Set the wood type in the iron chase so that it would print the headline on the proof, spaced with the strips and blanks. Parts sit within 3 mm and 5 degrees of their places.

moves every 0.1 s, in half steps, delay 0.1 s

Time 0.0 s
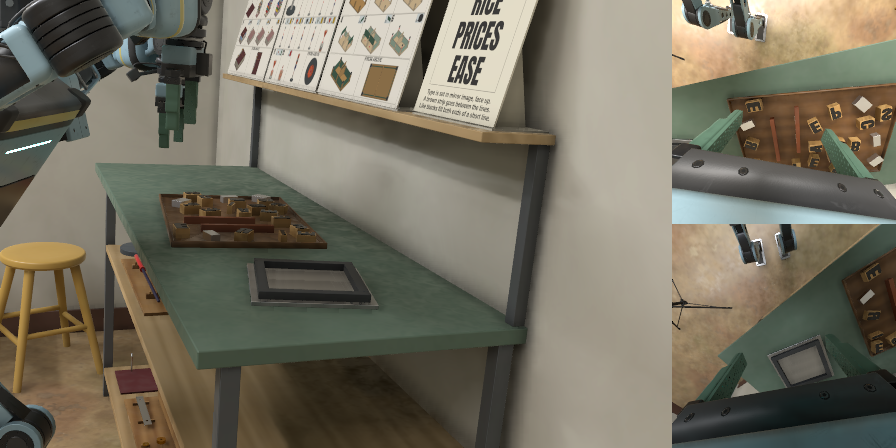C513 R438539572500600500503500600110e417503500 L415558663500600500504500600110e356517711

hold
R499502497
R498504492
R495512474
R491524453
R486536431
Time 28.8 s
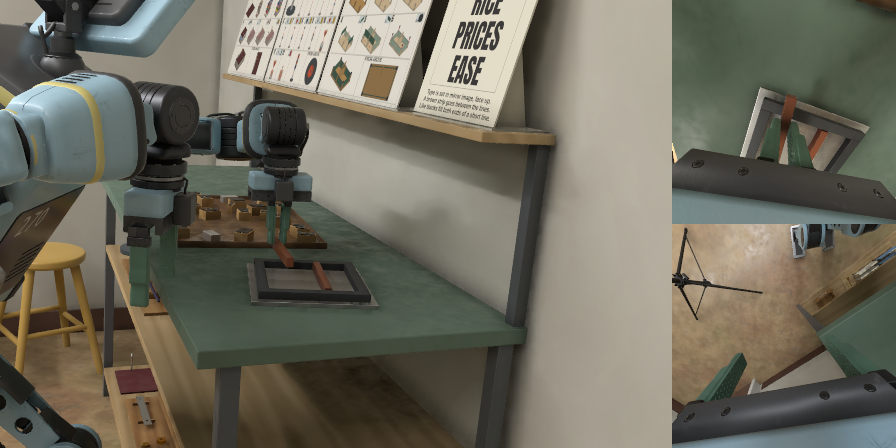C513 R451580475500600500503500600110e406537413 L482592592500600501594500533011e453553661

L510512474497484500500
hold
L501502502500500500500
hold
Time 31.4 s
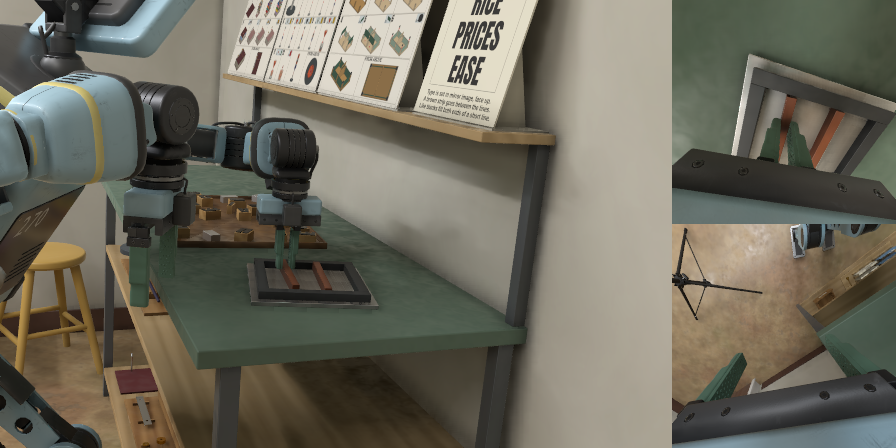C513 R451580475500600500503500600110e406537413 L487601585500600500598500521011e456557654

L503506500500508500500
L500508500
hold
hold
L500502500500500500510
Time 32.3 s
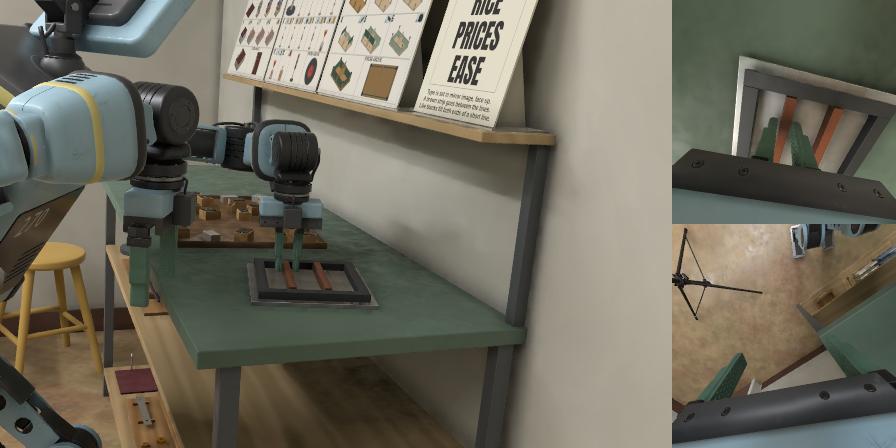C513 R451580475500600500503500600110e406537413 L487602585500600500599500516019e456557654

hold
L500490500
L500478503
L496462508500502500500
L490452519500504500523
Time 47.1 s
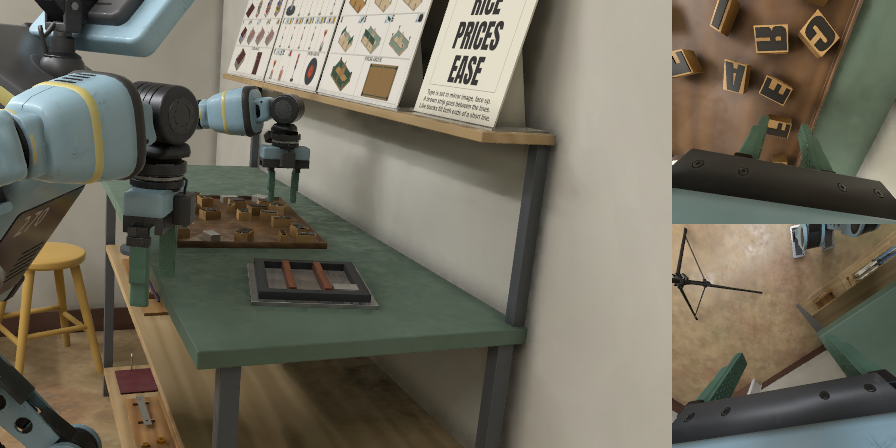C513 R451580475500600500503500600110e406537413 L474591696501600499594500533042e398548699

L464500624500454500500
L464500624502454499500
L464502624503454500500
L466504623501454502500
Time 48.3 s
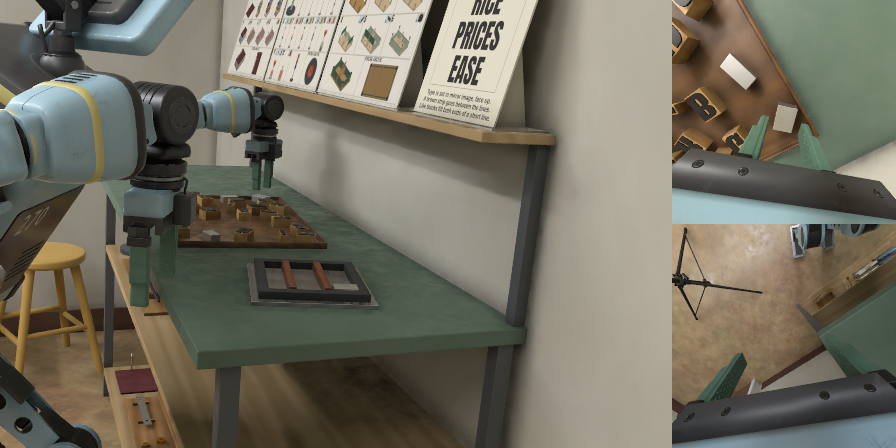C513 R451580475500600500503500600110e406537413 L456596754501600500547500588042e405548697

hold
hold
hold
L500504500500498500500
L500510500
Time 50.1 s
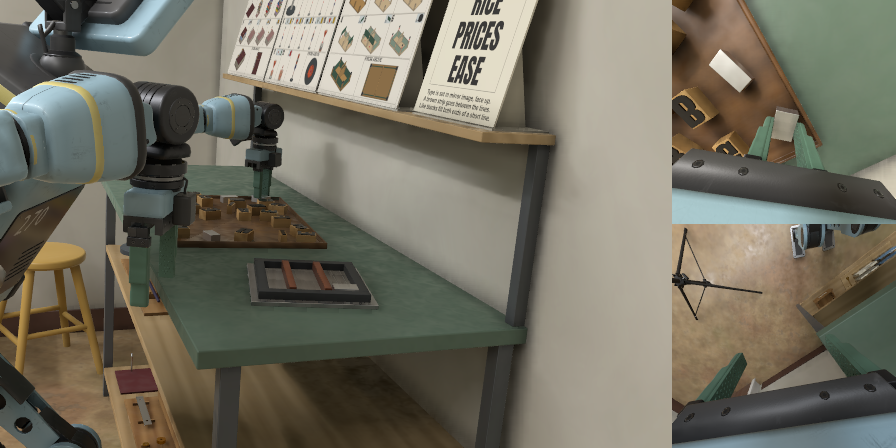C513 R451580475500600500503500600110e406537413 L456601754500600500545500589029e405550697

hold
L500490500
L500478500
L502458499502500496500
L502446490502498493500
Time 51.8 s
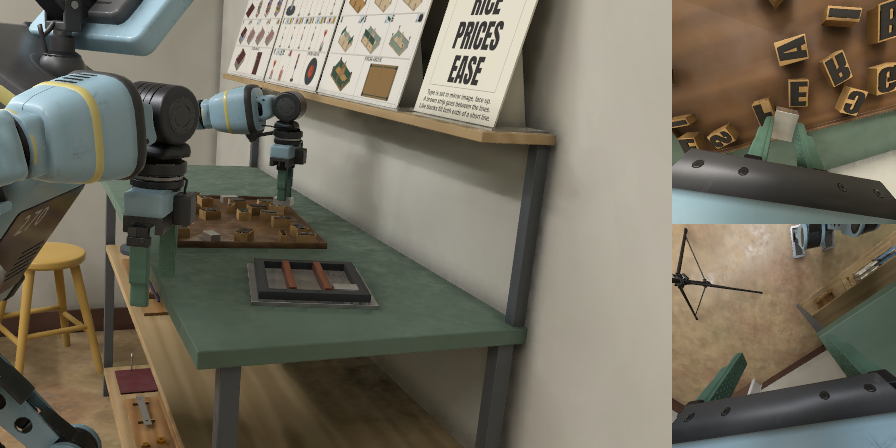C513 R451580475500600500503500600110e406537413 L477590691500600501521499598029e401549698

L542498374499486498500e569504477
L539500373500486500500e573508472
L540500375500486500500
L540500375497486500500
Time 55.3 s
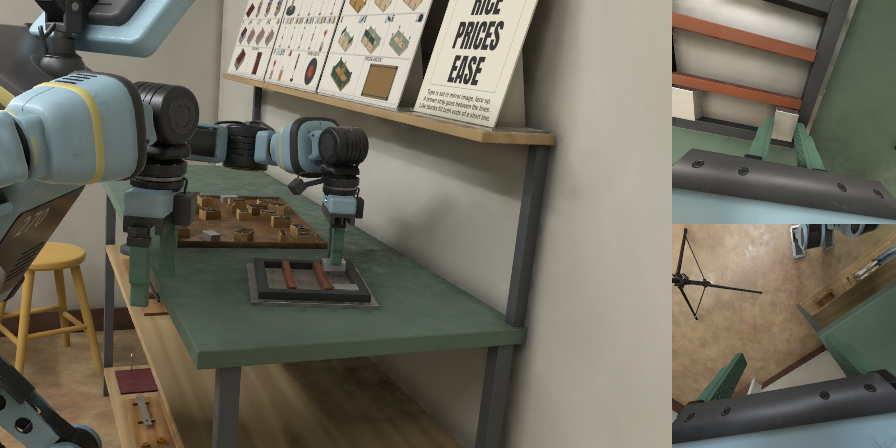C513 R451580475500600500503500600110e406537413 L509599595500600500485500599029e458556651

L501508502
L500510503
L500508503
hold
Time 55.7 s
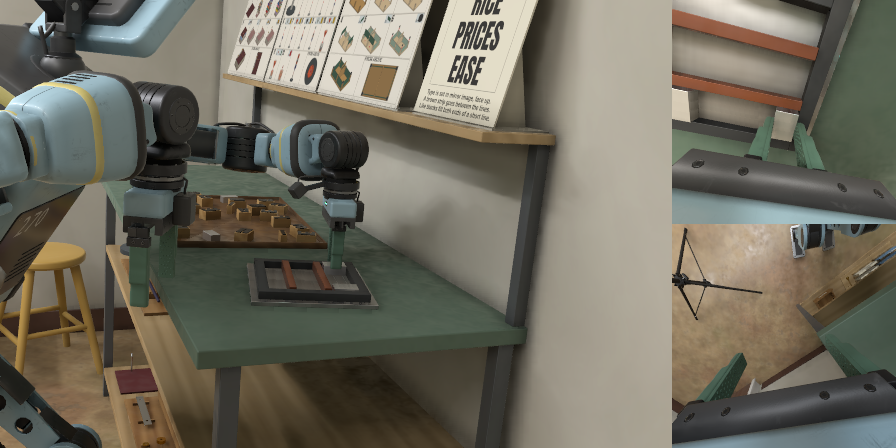C513 R451580475500600500503500600110e406537413 L509600596500600500485500599029e457557651

hold
L501502502500500500510
L500500500500500500506
hold
hold
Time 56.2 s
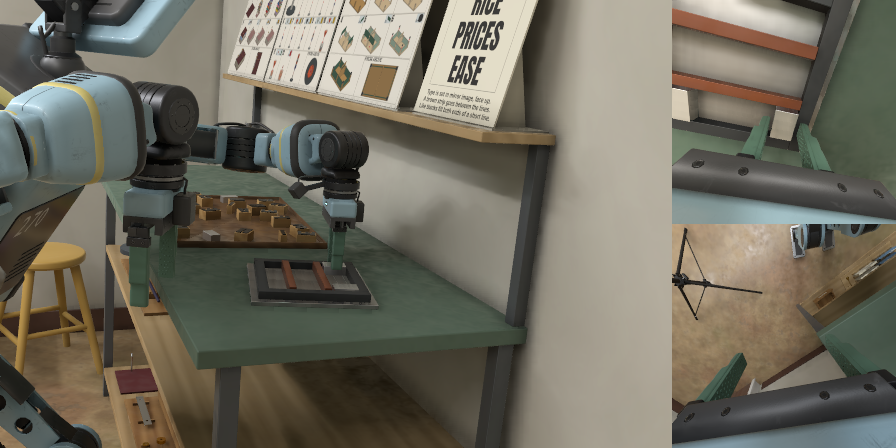C513 R451580475500600500503500600110e406537413 L509600596500600500485500599038e457557651

hold
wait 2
L500492500
L498480501
L493464508500502500500
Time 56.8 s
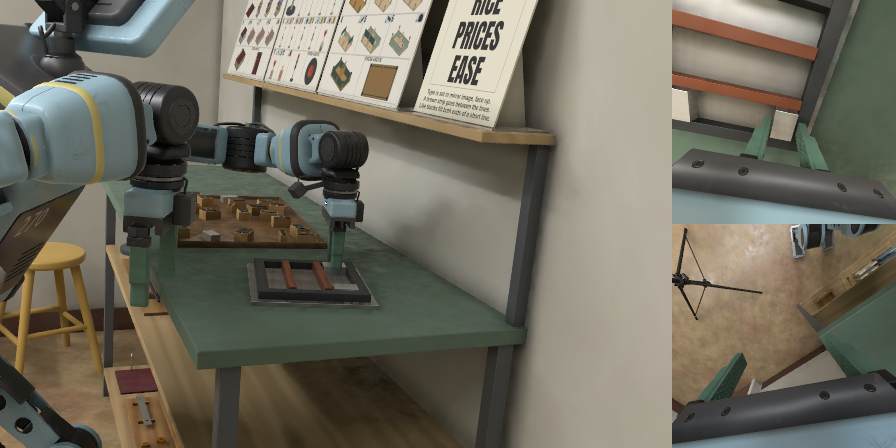C513 R451580475500600500503500600110e406537413 L509600596500600500485500599035e458557651

L482456519500504500517
L460466540500508500500e475480551
L438482563500512500500
L423494580500516500500
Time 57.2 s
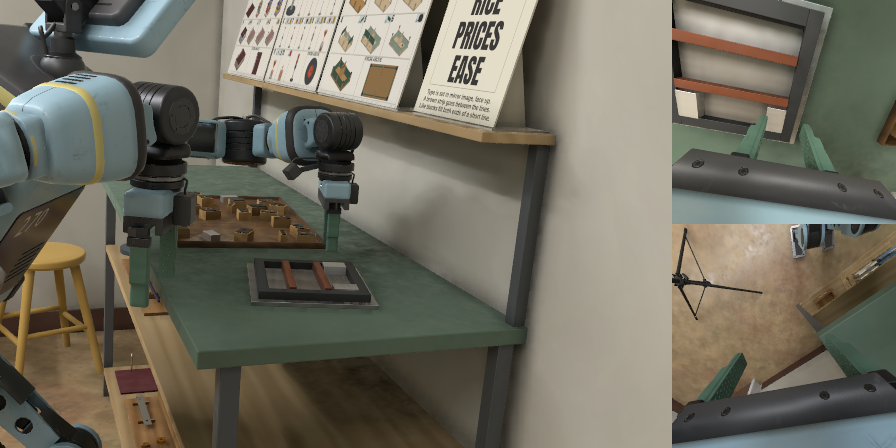C513 R451580475500600500503500600110e406537413 L504592600501600500488500599052e455553657

L415500589501518502500
L409502592501518502500
L409500592501520502500
L409504592500520503500
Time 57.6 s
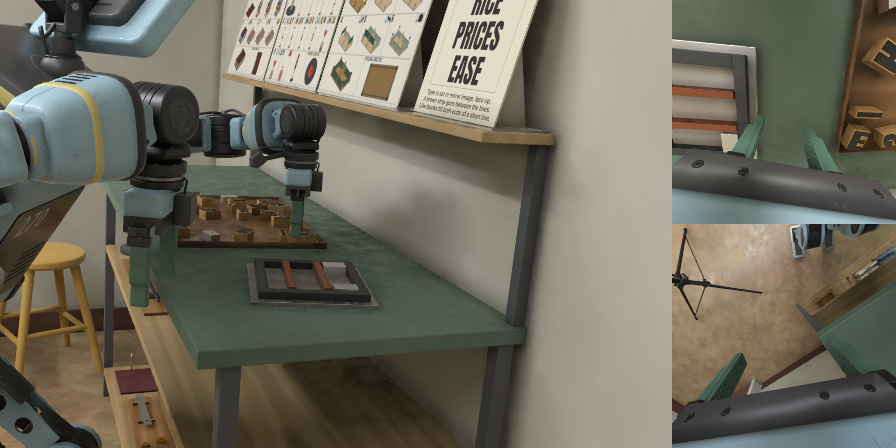C513 R451580475500600500503500600110e406537413 L486591618501600500501500600052e440553677

L412506592500518503500
L417512585501518502500
L427514572501516502500
L448516550501510502500
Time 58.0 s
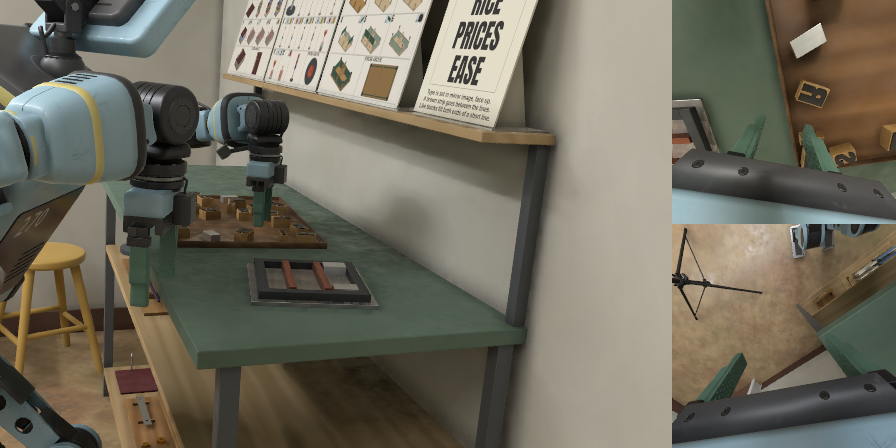C513 R451580475500600500503500600110e406537413 L467593637501600500515500599052e416552693

L471514528500506500500
L490510513
L497506505
hold
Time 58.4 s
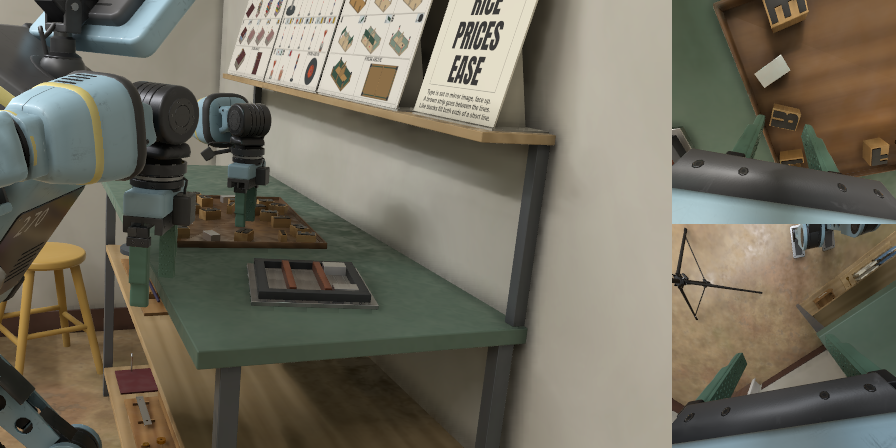C513 R451580475500600500503500600110e406537413 L460595645501600500520500598052e404550697

hold
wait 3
L500504500
L500508500
L500514500
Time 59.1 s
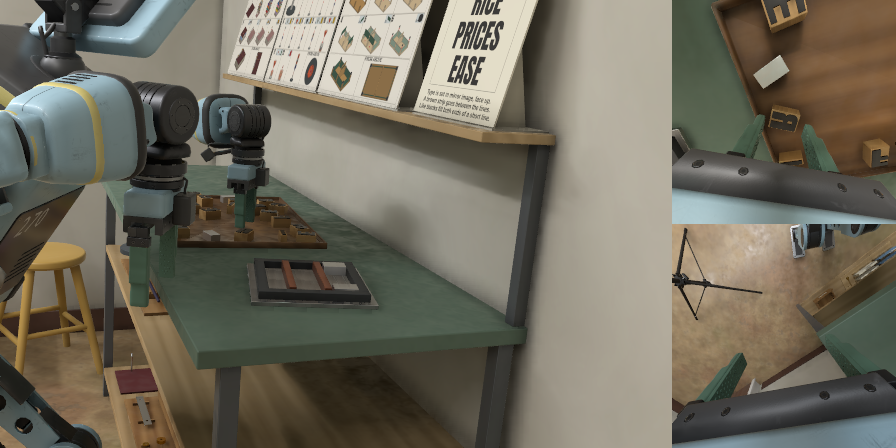C513 R451580475500600500503500600110e406537413 L460596645501600500520500598052e404550697

L500518500
L500516500
L500510500
L500506500
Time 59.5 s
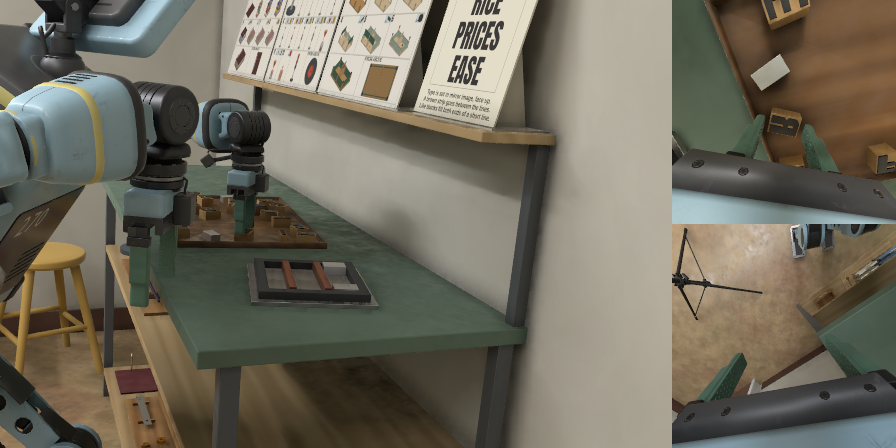C513 R451580475500600500503500600110e406537413 L460599645501600500520500598052e404551697

hold
hold
hold
L500498500500500500460
L500498500500500500460
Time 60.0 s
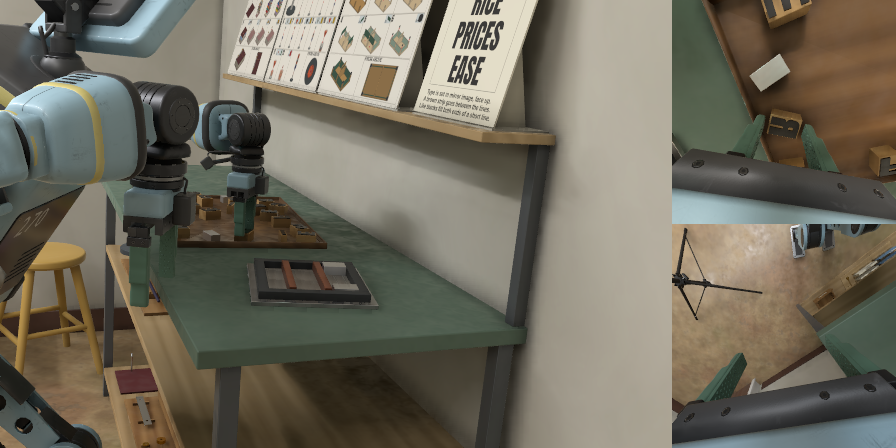C513 R451580475500600500503500600110e406537413 L460600645501600500520500598052e404551697

L500500500500500500460
L500500500500500500490
L500500500500500500490
L500500500498500501490
hold
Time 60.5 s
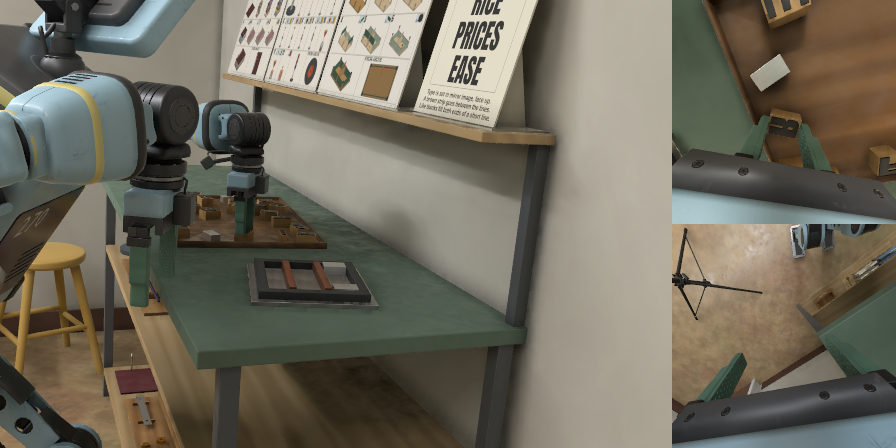C513 R451580475500600500503500600110e406537413 L460600645501600500520500598041e404551697

L500500500500500500500
hold
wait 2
L500492500
L499480498
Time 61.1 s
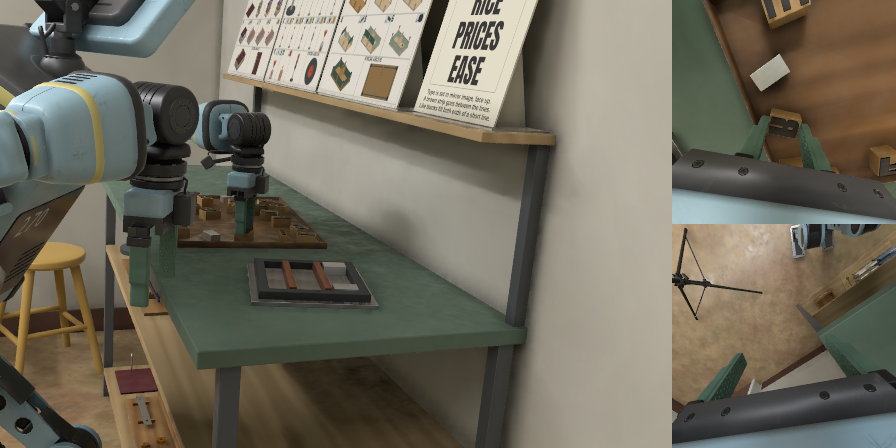C513 R451580475500600500503500600110e406537413 L460600645500600500520500598041e404551697

L500462497500502500500
L507450492500504500500
L520458474501512502500e544494487
L535474451501522502500
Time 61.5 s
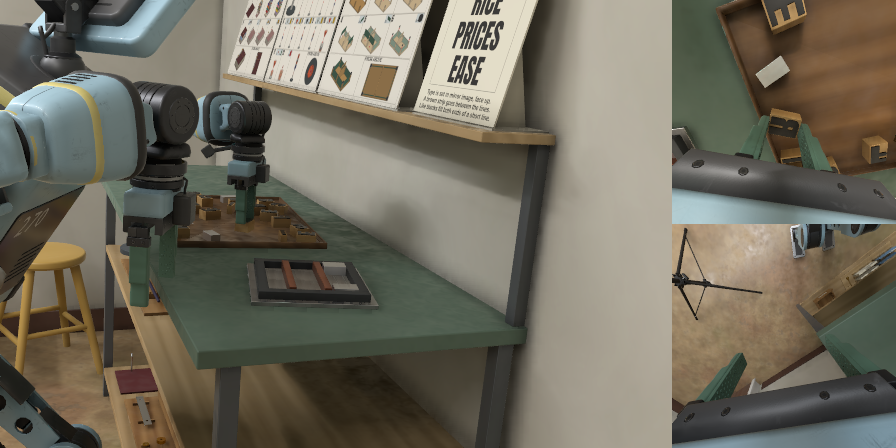C513 R451580475500600500503500600110e406537413 L460592644501600500522500598041e406550697

L553488426500534500500
L566498407500542500500
L572500398500546500500
L572500395499548498500
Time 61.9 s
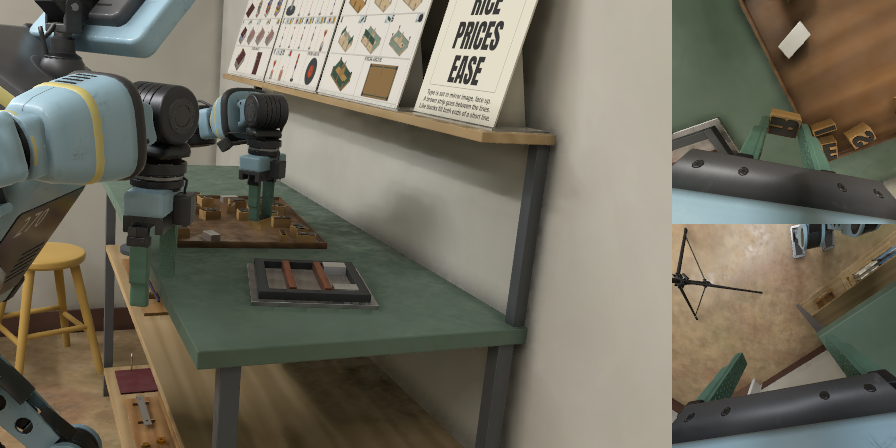C513 R451580475500600500503500600110e406537413 L471589629500600500544500590041e425552688

L572500395500548497500e596502412
L572500395500548497500e586496407
L574500394499548498500e575482405
L575502395500548500500e567476399
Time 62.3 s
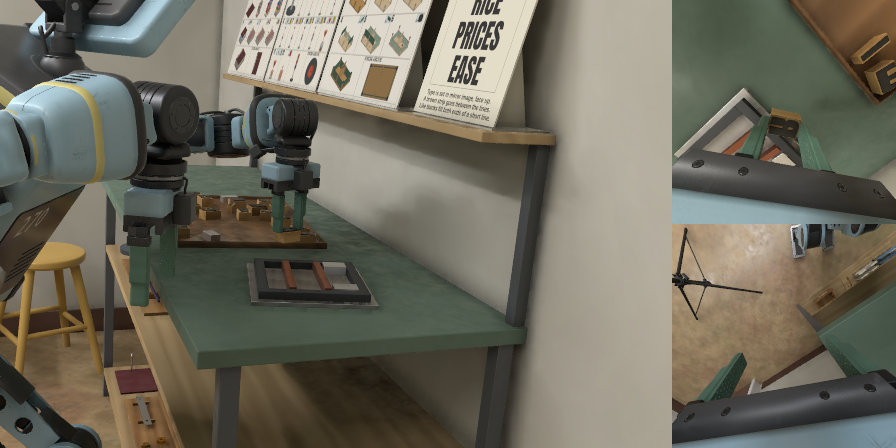C513 R451580475500600500503500600110e406537413 L487589607500600500573500568041e447553669

L575502395499548498500e560482392
L573504397499548498500e550488390
L568508406500544497500
L560514418500538497500
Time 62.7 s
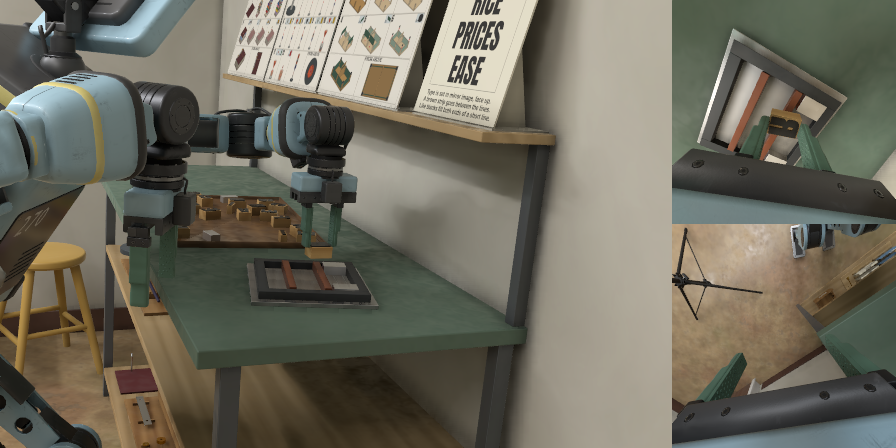C513 R451580475500600500503500600110e406537413 L503589584499600500593501538041e460549645

L543514442499528498500
L525512467499516498500
L511510488499506498500
hold
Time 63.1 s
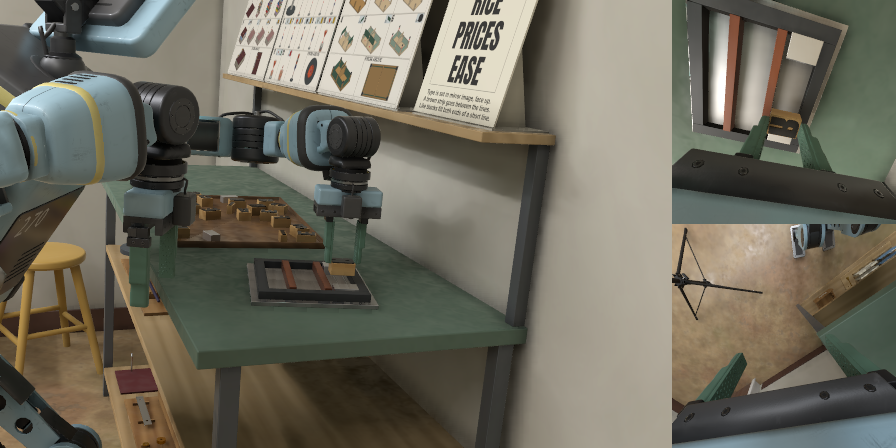C513 R451580475500600500503500600110e406537413 L512592570500600500599500517041e465549629

L501502502
hold
hold
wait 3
L499502498500502500500
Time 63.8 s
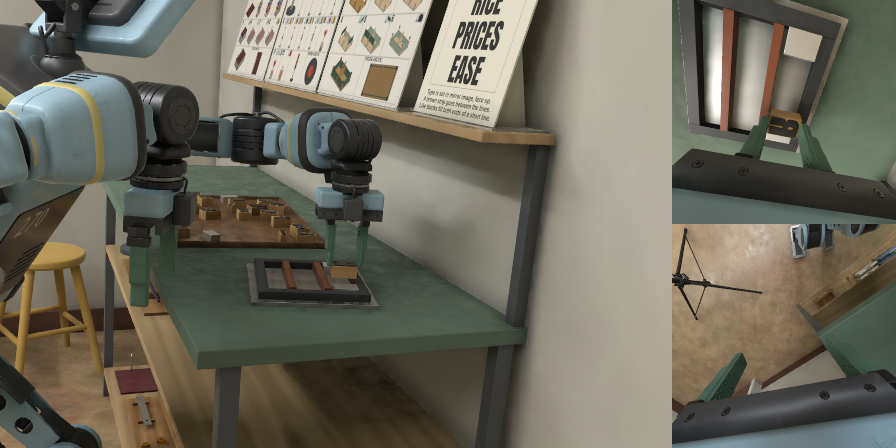C513 R451580475500600500503500600110e406537413 L513593570500600500599500516041e465549628

L496504498
L497506500
L500508500
L500510500
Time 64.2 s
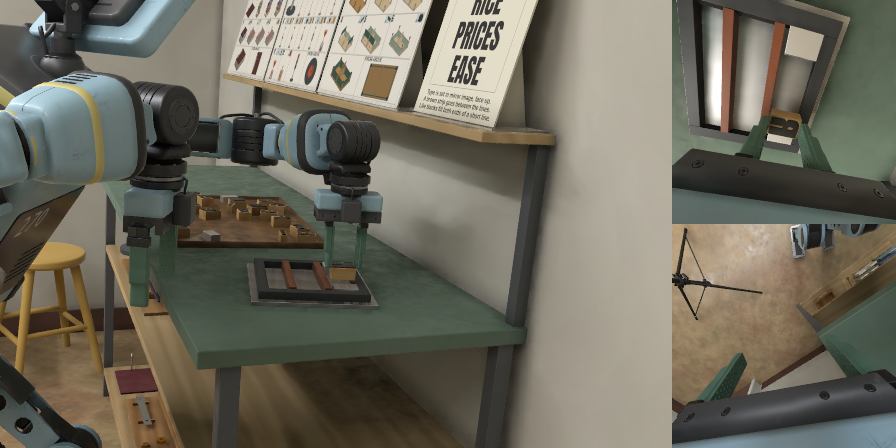C513 R451580475500600500503500600110e406537413 L513594570500600500599500515041e465549629

L500510500
L500510500
L502510499
L503510497
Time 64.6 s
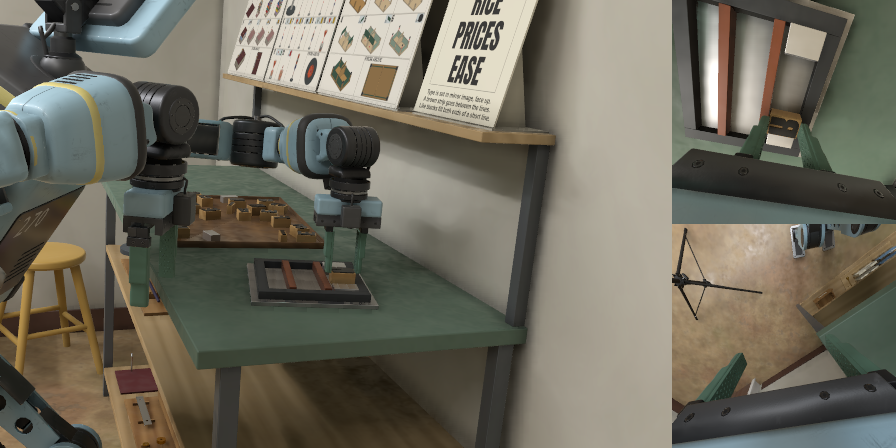C513 R451580475500600500503500600110e406537413 L513596570500600500599500515041e464551629

L503510497
L503510497
L502510496
L502510499
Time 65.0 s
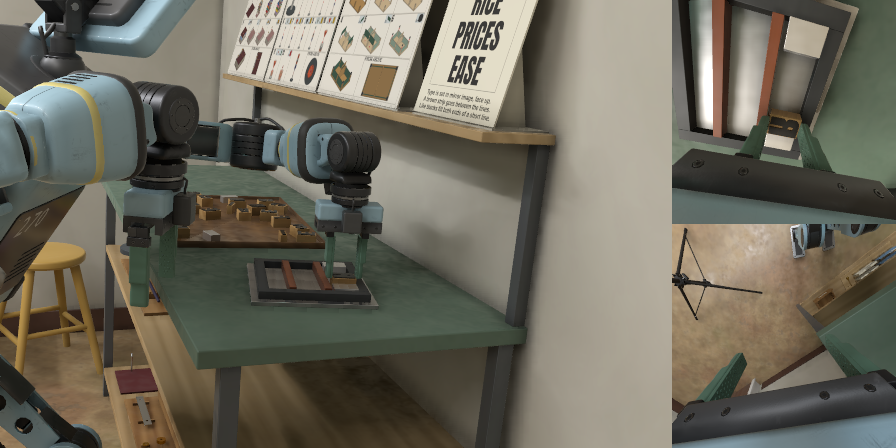C513 R451580475500600500503500600110e406537413 L513598570500600500599500516041e465552628

L502510499
hold
hold
L500504500500500500510
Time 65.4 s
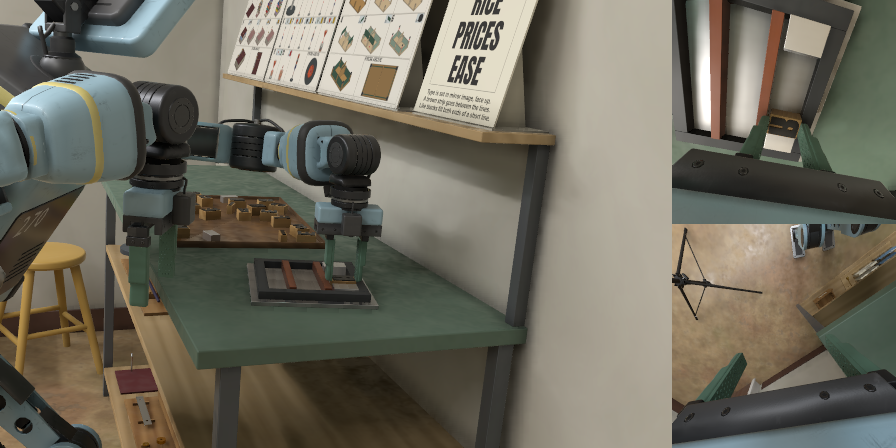C513 R451580475500600500503500600110e406537413 L513599570500600500599500516041e465552628

L500502500500500500504
hold
hold
hold
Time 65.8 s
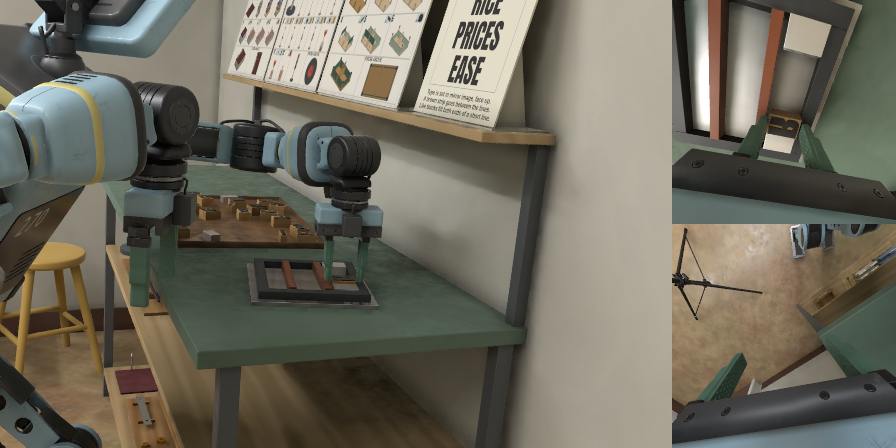C513 R451580475500600500503500600110e406537413 L513599570500600500599500516045e465553628

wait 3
L500490500
L498480504500502500507
L493468516500510500500
L487462534500520500500e493478539
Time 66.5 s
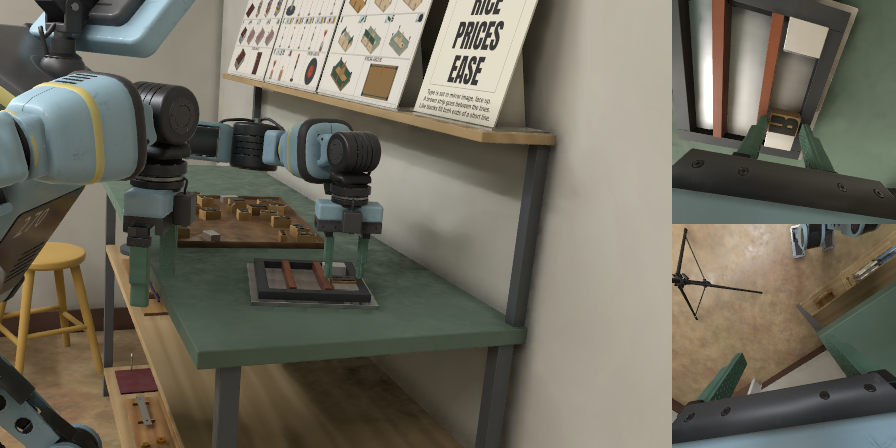C513 R451580475500600500503500600110e406537413 L513597570500600500599500515047e465552628

L475472564500534500500e487480567
L466488592500548500500
L460496610500558500500
L455498616501564502500
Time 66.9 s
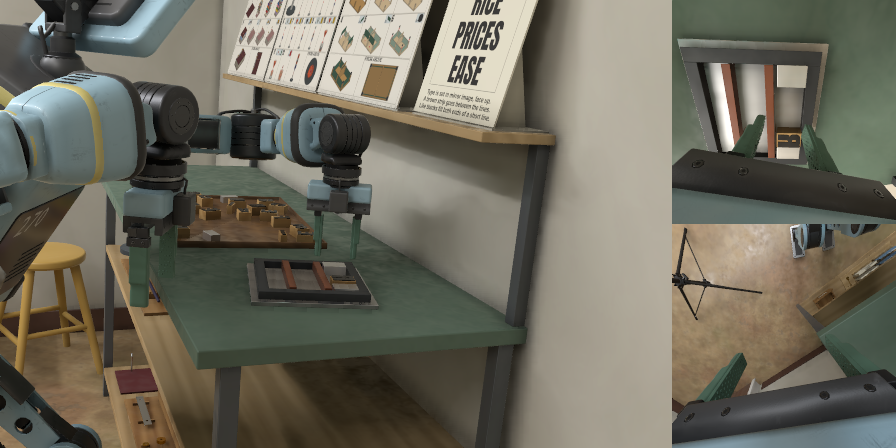C513 R451580475500600500503500600110e406537413 L508591583501600500600499490052e461549643

L452502619501564502500
L455502619501564502500
L455500619501564502500e427498598
L454500617501564502500e423496589
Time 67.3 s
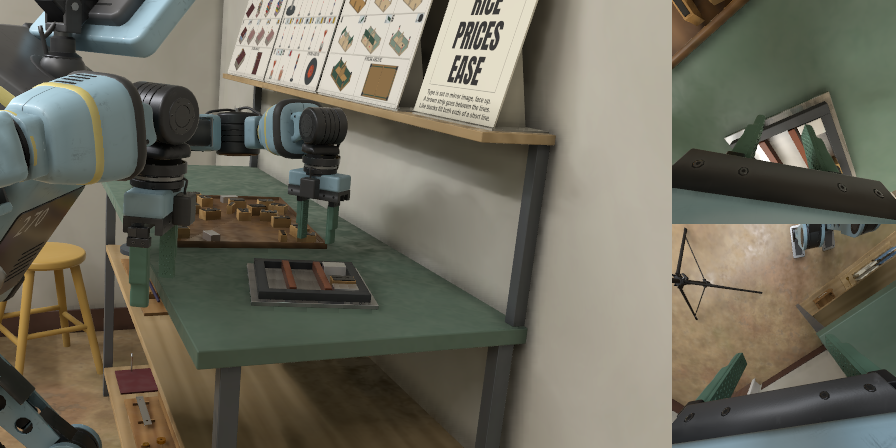C513 R451580475500600500503500600110e406537413 L498591608501600500584499445052e449550666

L454502617501564502500e418498580
L454506617501564502500e413500573
L459512608501560502500e415502561
L465514593501552502500e425500548
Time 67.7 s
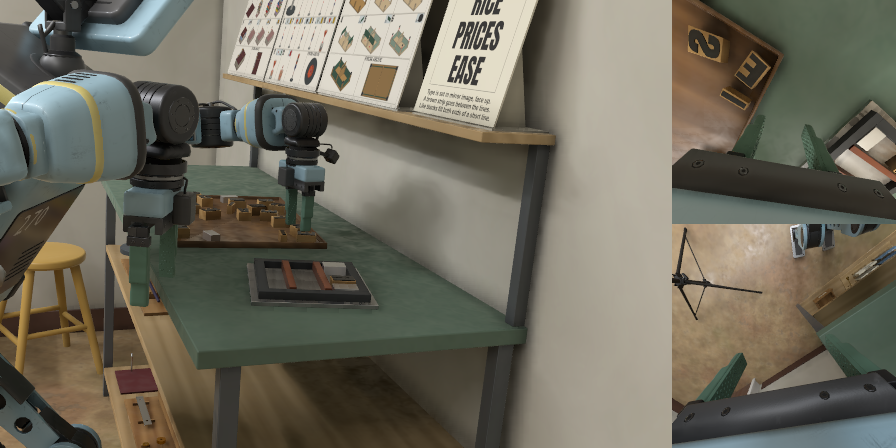C513 R451580475500600500503500600110e406537413 L487592634500600500549500413052e431550684

L475514564500536500500
L485516535500520500500
L496508514
L499506506501502502500
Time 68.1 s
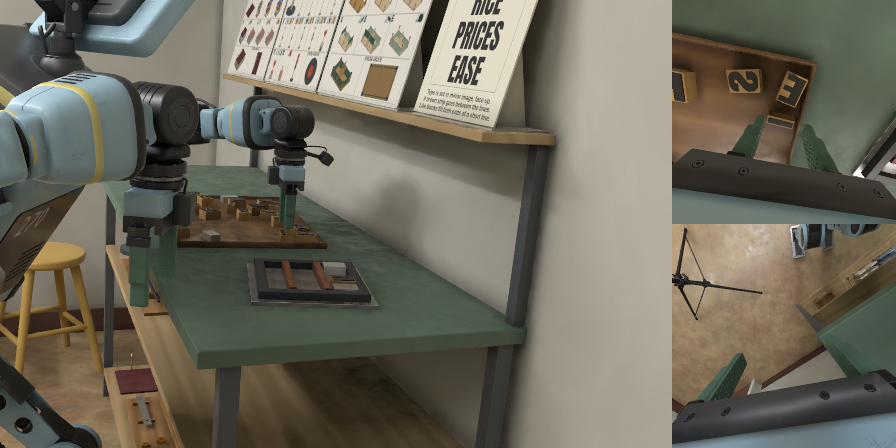C513 R451580475500600500503500600110e406537413 L481595649501600499522499403052e419550692

hold
hold
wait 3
L500502497
L500506497500502500500
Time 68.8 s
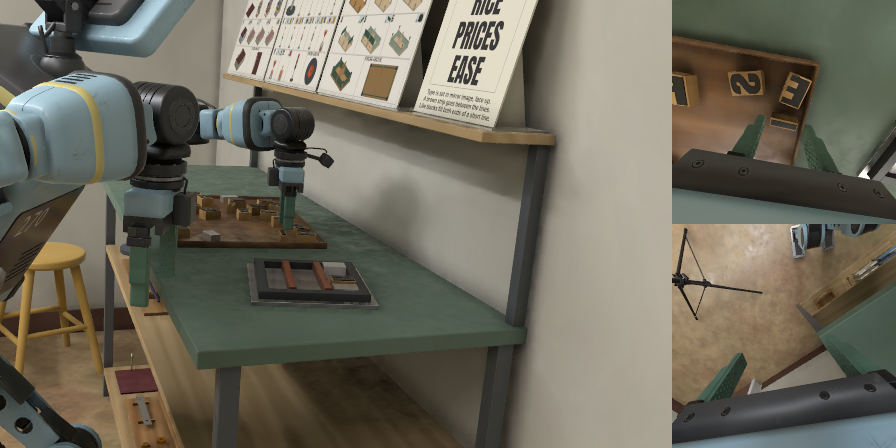C513 R451580475500600500503500600110e406537413 L481596649500600500521500402052e419550692

L500514500
L500520500
L500518500
L500510500
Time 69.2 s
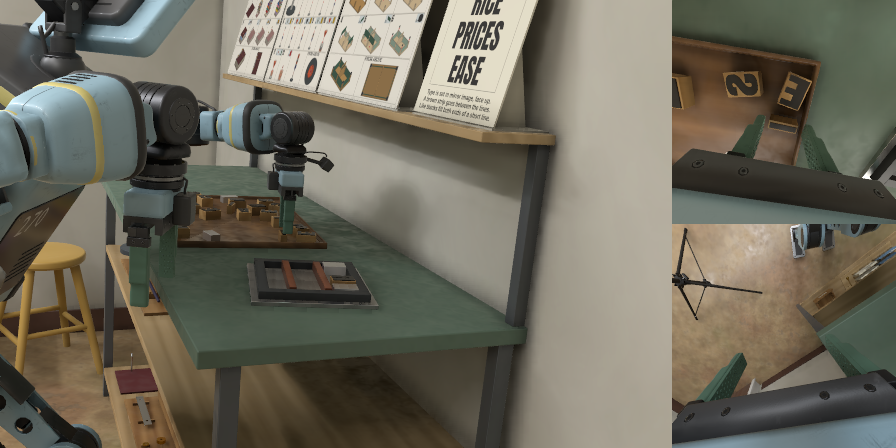C513 R451580475500600500503500600110e406537413 L481598649500600500521500402052e419551692

L500504500
hold
hold
L500500500500500500460
L500500500500500500460
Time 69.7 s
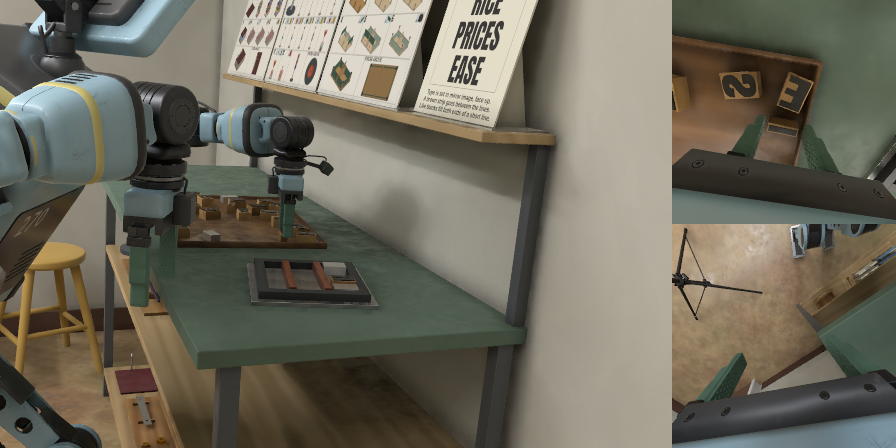C513 R451580475500600500503500600110e406537413 L481600649500600500521500402052e419551692

L500500500500500500460
L500500500500500500490
L500500500500500500490
L500500500500500500490
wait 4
L500492500
L500480500
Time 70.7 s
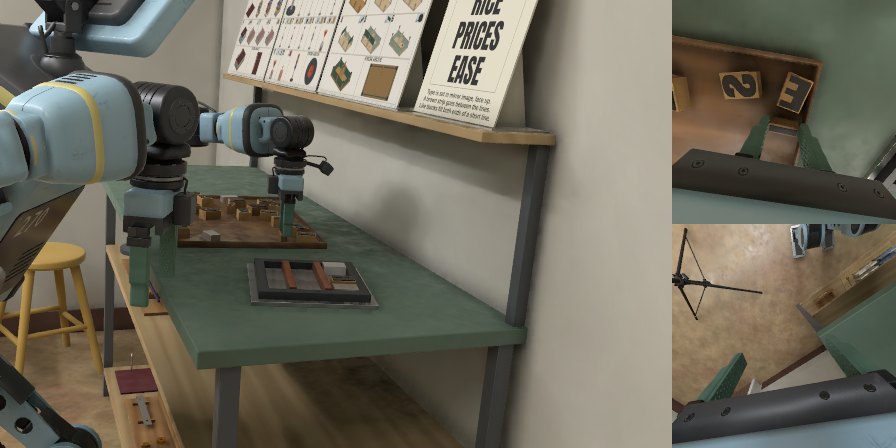C513 R451580475500600500503500600110e406537413 L481600649500600500521500402041e419551692

L500460497
L505448491500494500500
L513458469500480500500
L523476443500466500500
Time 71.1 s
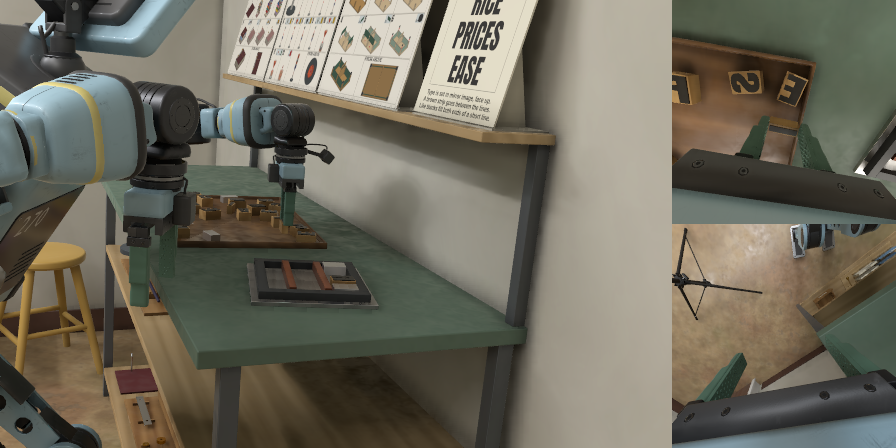C513 R451580475500600500503500600110e406537413 L482592648500600500522500402041e420550691

L536490417500450500500e568494457
L544496395499438498500
L548498384499430498500
L549500380499428498500
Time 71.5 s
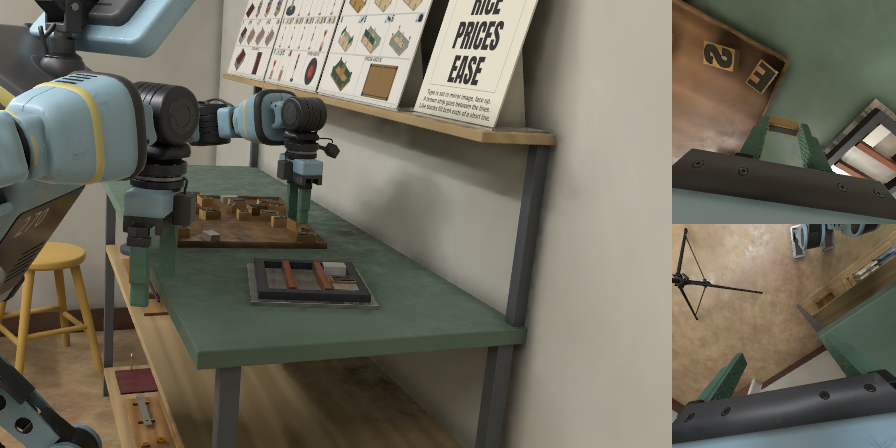C513 R451580475500600500503500600110e406537413 L489589631500600500555500416041e434549682

L549500380500428500500
L548500381500428500500e571494406
L549502383499428498500e565492399
L548504384499428498500e556492395
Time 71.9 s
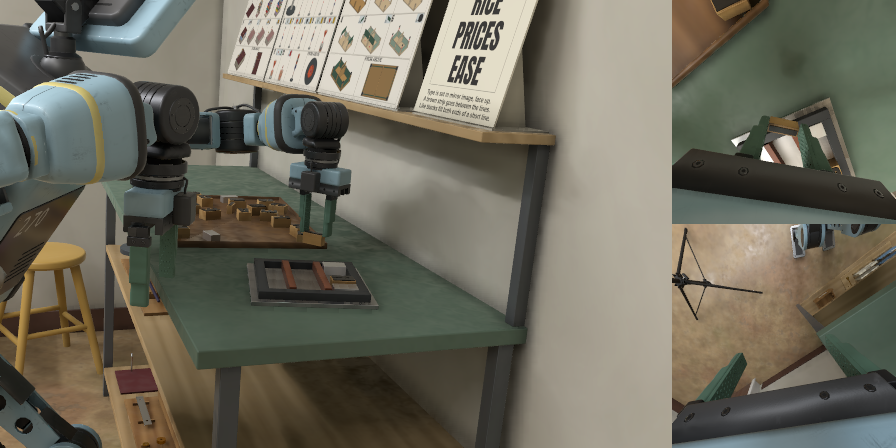C513 R451580475500600500503500600110e406537413 L500589605499600500590501457041e452549662

L544510392499434498500
L538514404499442498500
L527514435499458498500
L517514463499476498500
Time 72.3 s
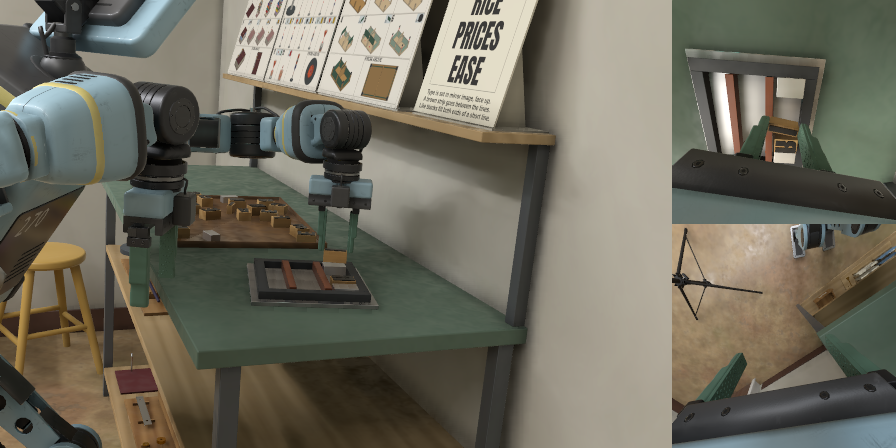C513 R451580475500600500503500600110e406537413 L510590582500600500600500505041e462548640

L507510487499490498500
hold
L500502500
hold
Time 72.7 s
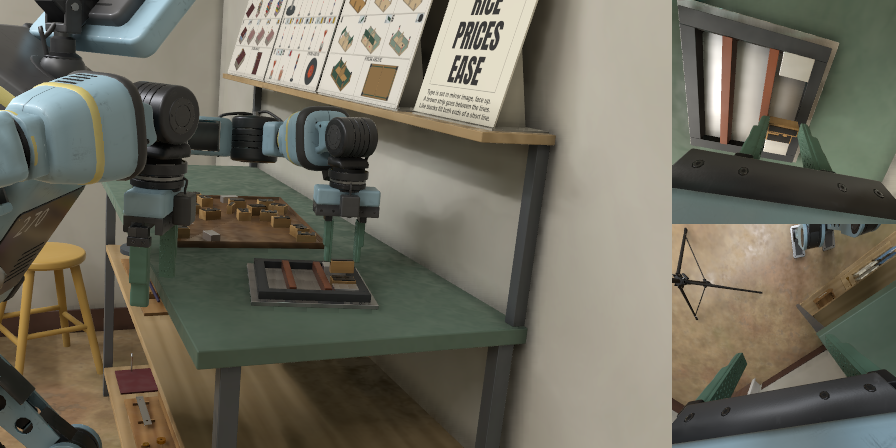C513 R451580475500600500503500600110e406537413 L512593577501600500599499516041e463549635

L500500500
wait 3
L499500498
L496504498
L496508498
L500510500
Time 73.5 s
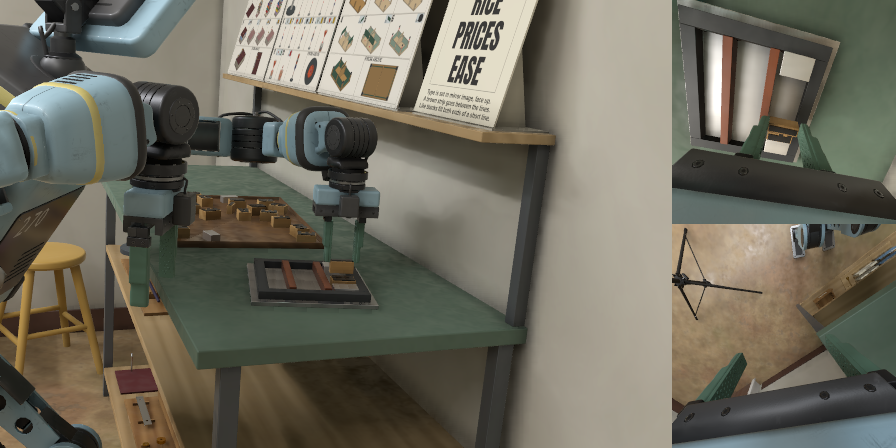C513 R451580475500600500503500600110e406537413 L511593577501600500599499516041e463549635

L500508500
L500508500
L500510500
L502510499
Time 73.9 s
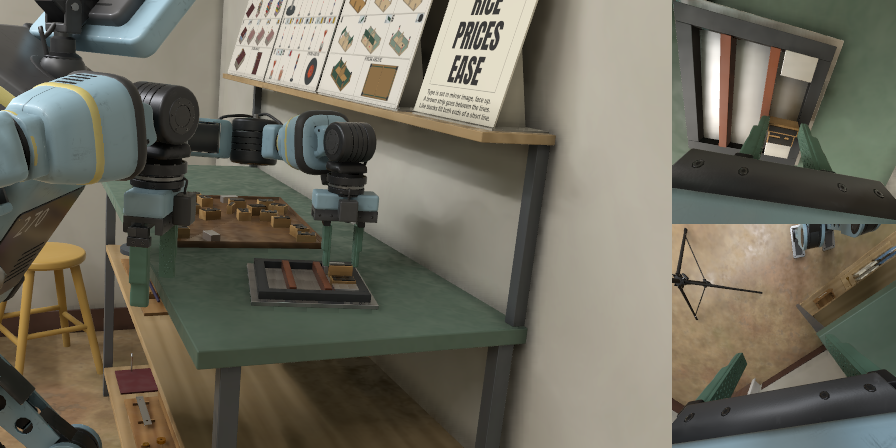C513 R451580475500600500503500600110e406537413 L511595577501600500599499516041e463551635

L502508499
L500506497
L502508496
L503508497
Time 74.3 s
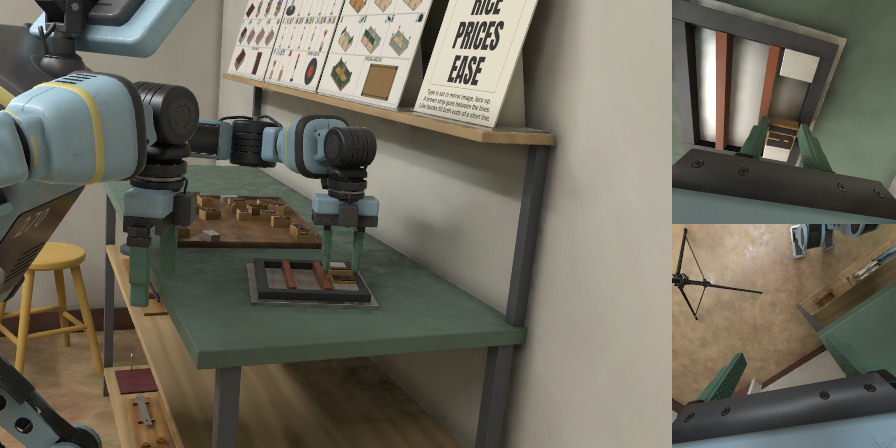C513 R451580475500600500503500600110e406537413 L512597576501600500599500516041e463551635

L503508497
L502508496
L500510497
L502510499
